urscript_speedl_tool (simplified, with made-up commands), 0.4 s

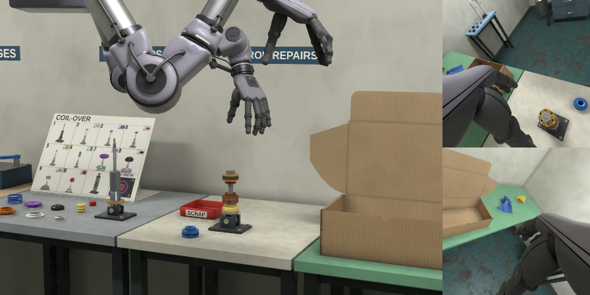R 147 23 1426, 0 100 0, 99 0 11, 96, tips 15 -12 123, 26 105 124, 5 106 125, -16 106 122, -40 102 103. L 54 211 1958, -17 98 8, -50 -16 85, 96, tips 15 12 123, 26 -105 124, 5 -106 125, -16 -106 122, -40 -102 103. Base. Camera 1286, 0 14 99, 100 0 0

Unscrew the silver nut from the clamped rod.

right: speedl(in_tool([0.000, 0.000, 0.000, 0.00, 0.00, 0.00]), a=5)
right: rq_move(0)
right: set_thumb([0.000, 0.000, 0.000])
right: set_index([0.000, 0.000, 0.000])
right: set_middle([0.000, 0.000, 0.000])
right: set_ring([0.000, 0.000, 0.000])
right: set_little([0.000, 0.000, 0.000])
left: speedl(in_tool([0.047, 0.008, -0.006, 0.24, -0.25, 0.72]), a=5)
left: rq_move(0)
left: set_thumb([0.000, 0.000, 0.000])
left: set_index([0.000, 0.000, 0.000])
left: set_middle([0.000, 0.000, 0.000])
left: set_ring([0.000, 0.000, 0.000])
left: set_little([0.000, 0.000, 0.000])
set_base([0.000, 0.000, 0.000])
